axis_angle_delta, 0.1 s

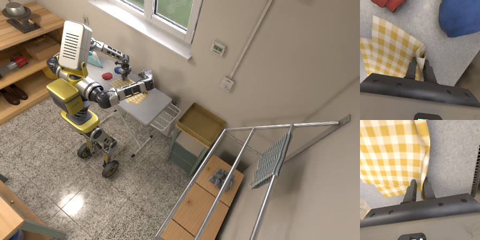R 500 -175 900, -12 0 -99, 99 -2 -12, 18. L 503 59 900, -12 0 -99, 99 -1 -12, 18. Base. Camera -449 -926 2195, 56 20 -80, 55 -82 18

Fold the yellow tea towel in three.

right position: 0.0 0.0 0.1
left position: 0.0 0.0 0.0
base: 0.0 0.0 0.0
